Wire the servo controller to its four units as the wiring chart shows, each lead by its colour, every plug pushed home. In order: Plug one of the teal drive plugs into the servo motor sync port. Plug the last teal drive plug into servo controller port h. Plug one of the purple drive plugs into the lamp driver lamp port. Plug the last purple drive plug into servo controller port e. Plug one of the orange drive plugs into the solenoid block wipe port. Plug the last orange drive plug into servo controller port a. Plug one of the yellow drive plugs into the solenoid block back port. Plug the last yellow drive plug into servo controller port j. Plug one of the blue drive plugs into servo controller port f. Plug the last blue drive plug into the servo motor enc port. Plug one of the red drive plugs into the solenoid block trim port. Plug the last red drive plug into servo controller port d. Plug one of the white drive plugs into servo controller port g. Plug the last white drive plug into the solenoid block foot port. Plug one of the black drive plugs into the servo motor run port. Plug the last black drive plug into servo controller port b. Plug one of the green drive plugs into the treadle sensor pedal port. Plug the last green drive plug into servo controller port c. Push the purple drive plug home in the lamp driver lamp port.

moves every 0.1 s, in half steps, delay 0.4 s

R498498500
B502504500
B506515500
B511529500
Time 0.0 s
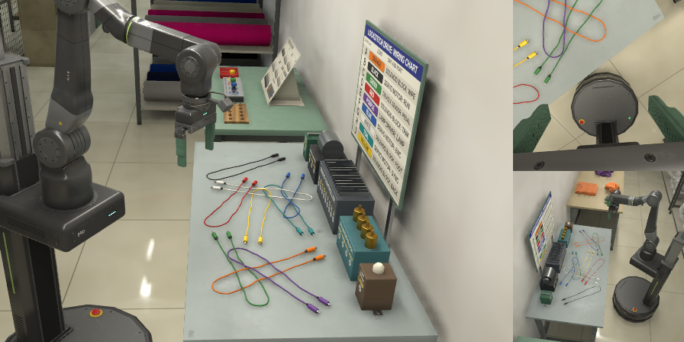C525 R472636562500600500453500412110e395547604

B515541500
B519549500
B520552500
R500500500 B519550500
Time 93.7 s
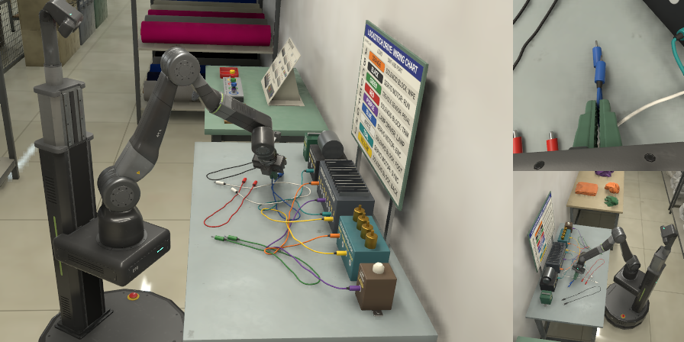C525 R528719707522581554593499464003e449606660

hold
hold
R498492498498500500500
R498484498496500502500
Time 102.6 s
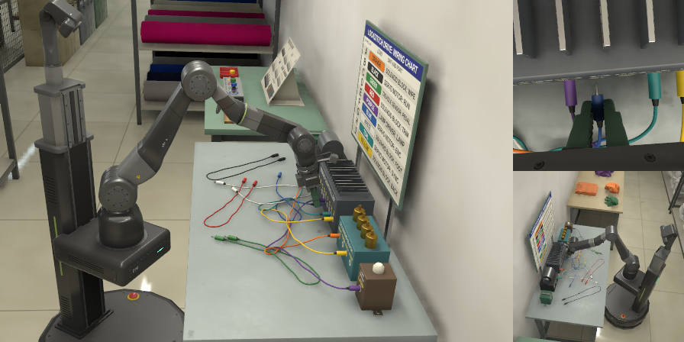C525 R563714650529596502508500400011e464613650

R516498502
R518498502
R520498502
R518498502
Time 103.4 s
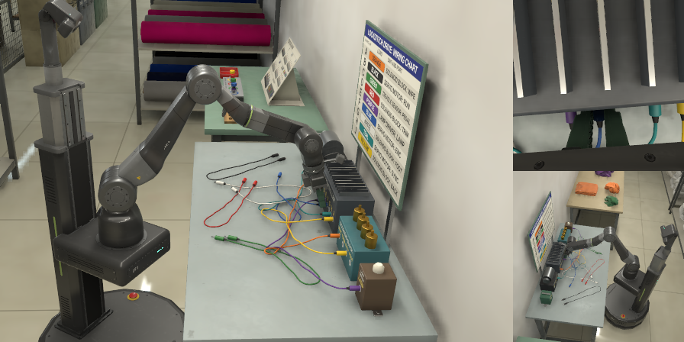C525 R567714650528596502508500400011e468616651

hold
hold
R500498500500500498510
hold
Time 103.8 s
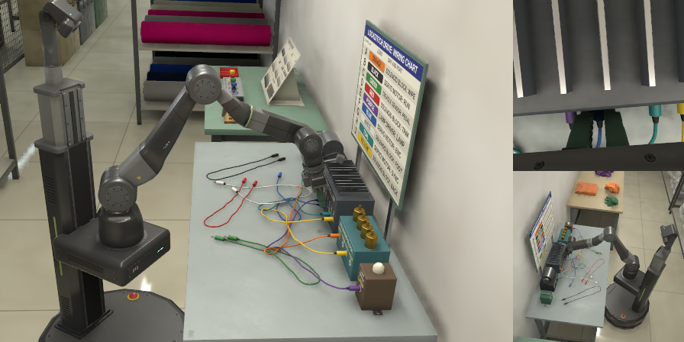C525 R567714650529596502508500400011e468616651

hold
hold
R494490499
R488478499
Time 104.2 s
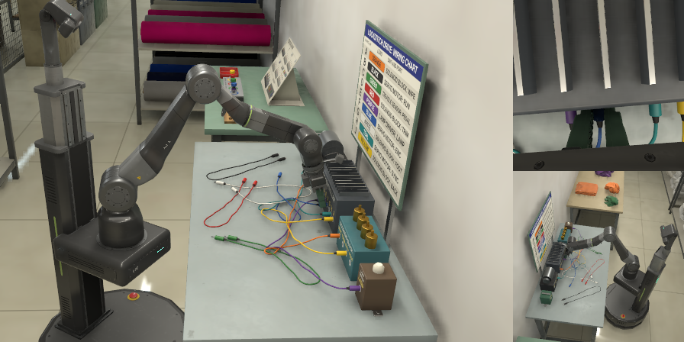C525 R567714650530595502508500400011e468616651

R482466504500496500500
R475456514500492500500
R466456537500482500500
R458468566500470500500
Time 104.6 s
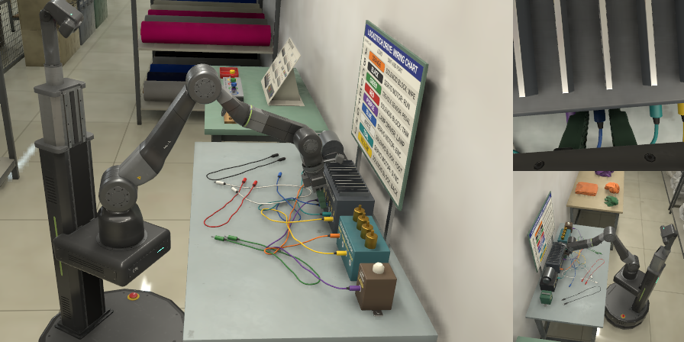C525 R567714650530595502508500400021e467615651

R454482588500458500500
R452492600500446500500
R454498606500438500500
R454502606500436502500
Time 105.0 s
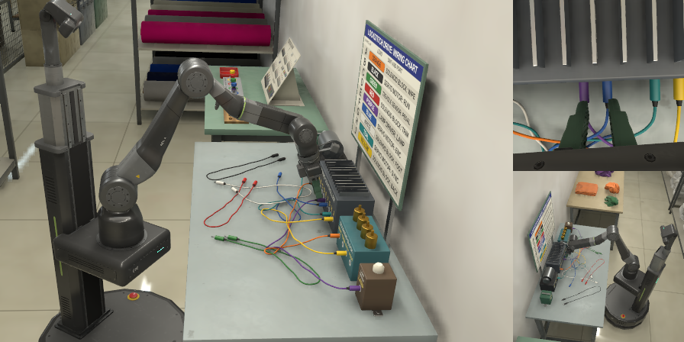C525 R562706654530595504515500401021e460611651

R454506604500436502500
R454508604502434500500
R454512604502436500500
R454516604500440500500
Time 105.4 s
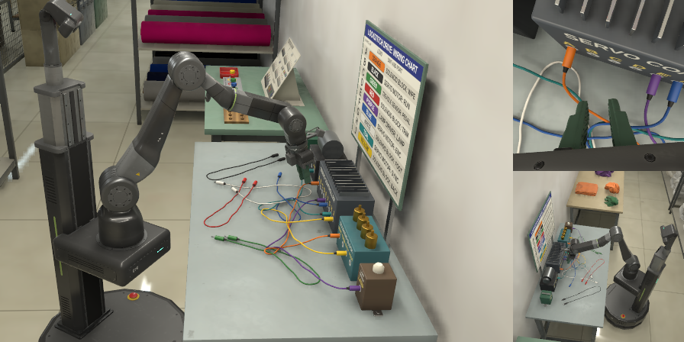C525 R553704676526595515552499414021e454608657

R457518596500450500500
R464520583502462500500
R472516564502474500500
R480514540500486500500
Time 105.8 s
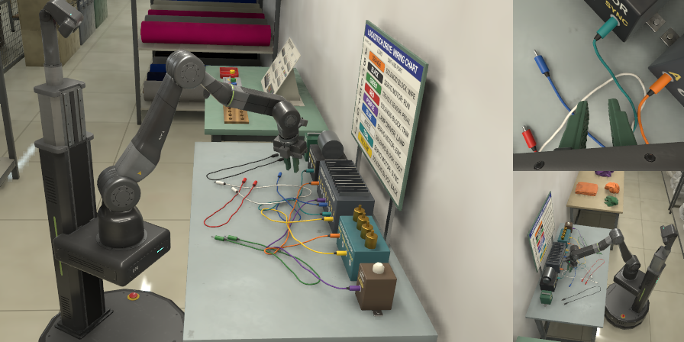C525 R543706699516596525586499449021e453609664

R488508521
R495502508
hold
hold
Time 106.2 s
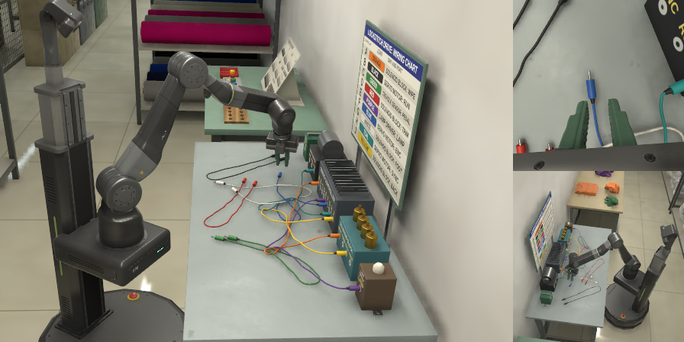C525 R536710718507596529597499478021e454612671

hold
hold
R500498498
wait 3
R500510500
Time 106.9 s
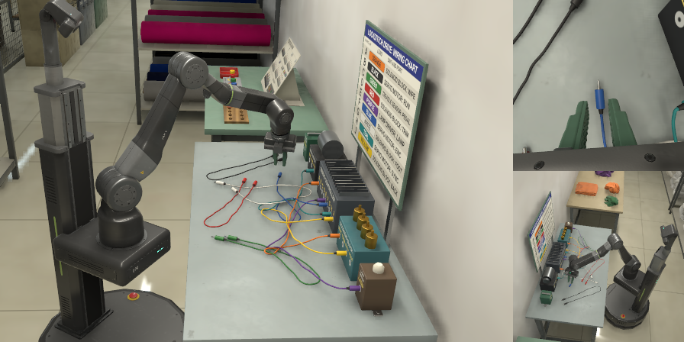C525 R534712721507596529598499480021e454612673

R500524502502498502500
R500538502
R500542502
R498536502500500498500
R498528500
R498518498
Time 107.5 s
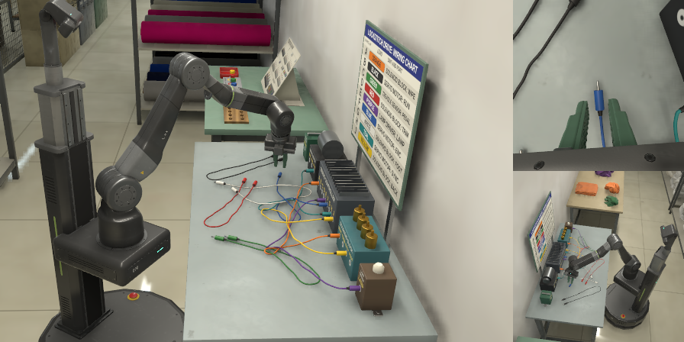C525 R535714721506595529598500480021e455613674

R498510498500500500478
hold
hold
hold
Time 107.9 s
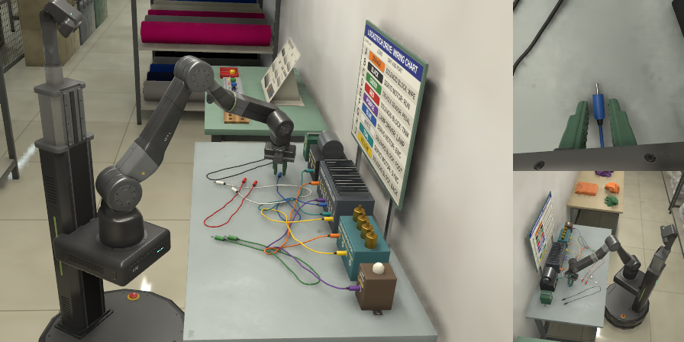C525 R535723722506595529598500480021e458616676

hold
hold
hold
hold
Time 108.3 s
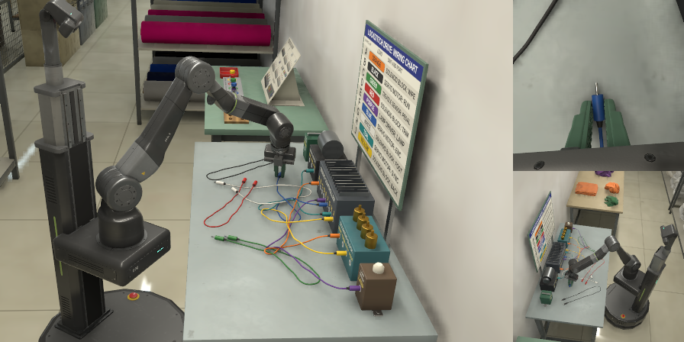C525 R535724722506595529598500480012e459616676

R500484502
R502468502500502500500
R504456504500508500500
R505450507500520500500
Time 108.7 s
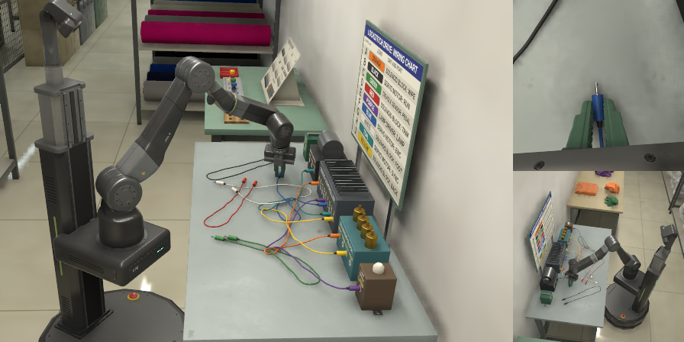C525 R535724722506595529598500480011e459616676

R507446511500540500500
R511442515500558500500
R514446521500570500500
R517456530500576500500
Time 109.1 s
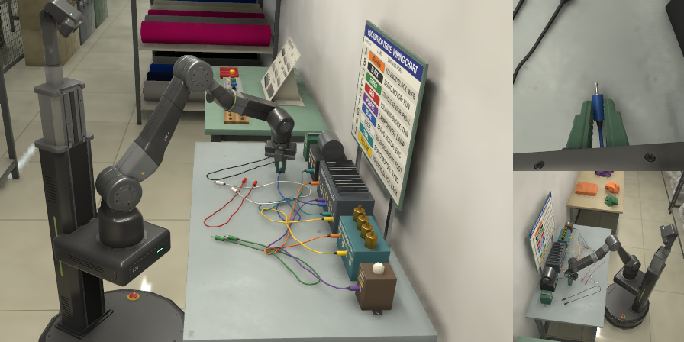C525 R536717723508595529597500476011e456614675

R519474538500580500500
R522492544500580500500
R528510541500576498500
R535522531500568498500
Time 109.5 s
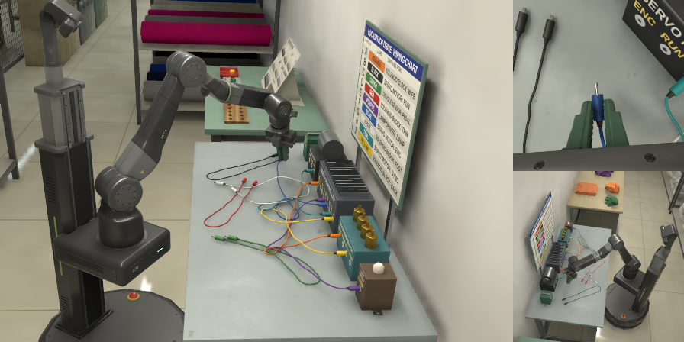C525 R539705727519596522576500435011e451612677

R537528518502550500500
R533530509502530500500
R530528503
R528526501500504498500
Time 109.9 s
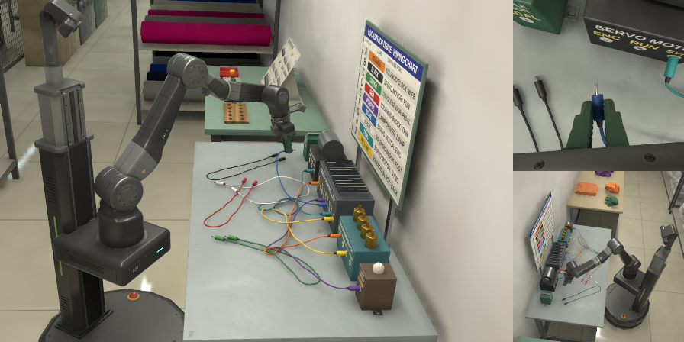C525 R545705736529596508528499404011e455619687

R520520500
R512512501
hold
R500498498
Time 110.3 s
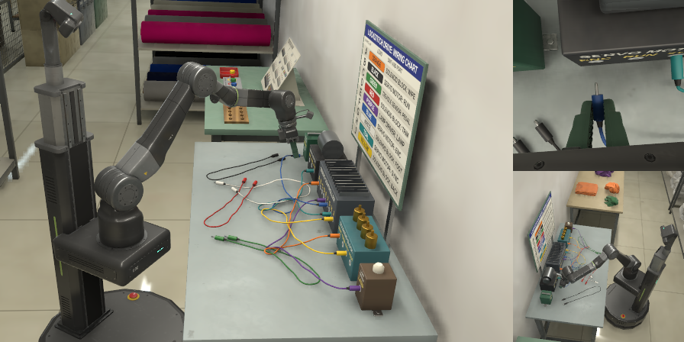C525 R551711738529596502509500400011e459625691

hold
hold
hold
hold
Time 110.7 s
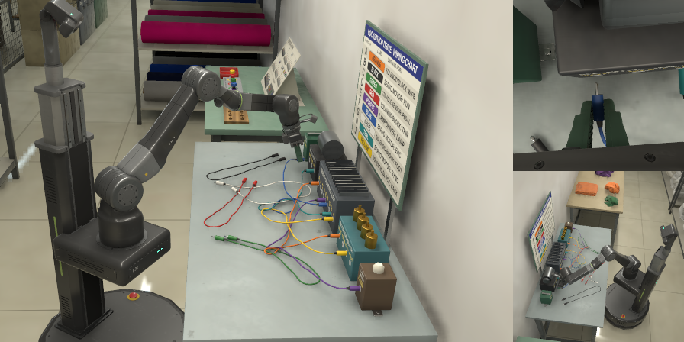C525 R555714738530595502508500400011e462628692

hold
R502500498500500502500
R506500499
R508500499
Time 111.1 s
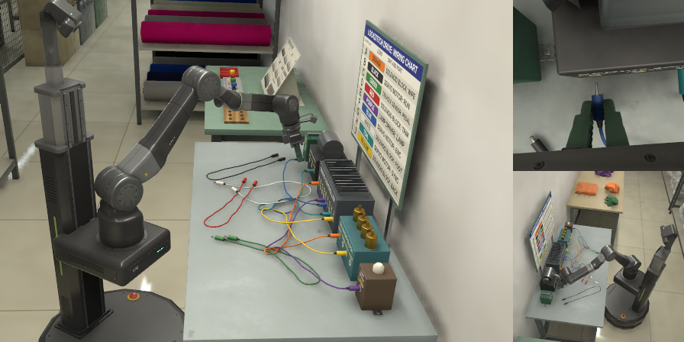C525 R555714738530595502508500400011e462628692

R510498501
R510498501
R512498501
R514498501
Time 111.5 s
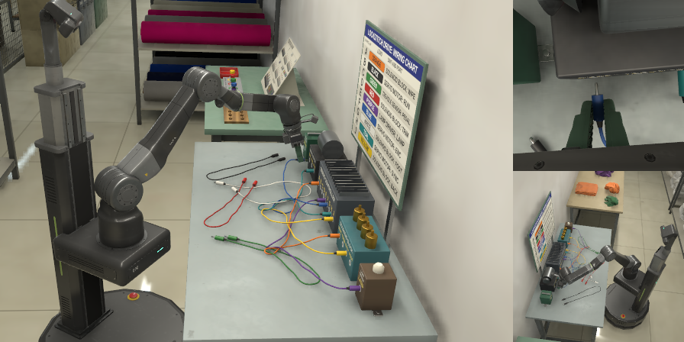C525 R556714738529596502508500400011e463629692

R518498502
R518498502
R520498502
hold
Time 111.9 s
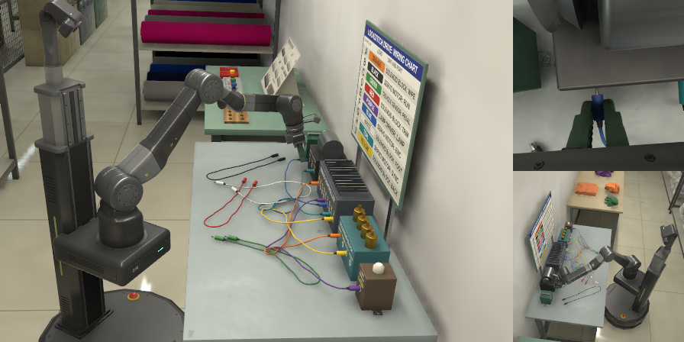C525 R558714738528596502508499400011e465631693

hold
R504498500
R498498500
hold
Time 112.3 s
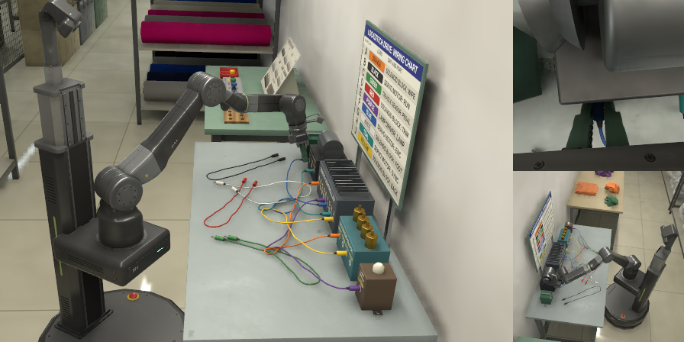C525 R560714738527596501508499400011e467633693

R498498498
hold
hold
R498498498500500500510
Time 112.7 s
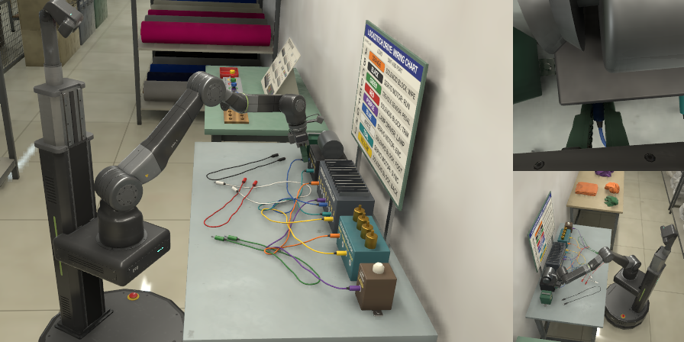C525 R560714738529596502508500400011e466632693

hold
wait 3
R498498500
R496492500
R492482499
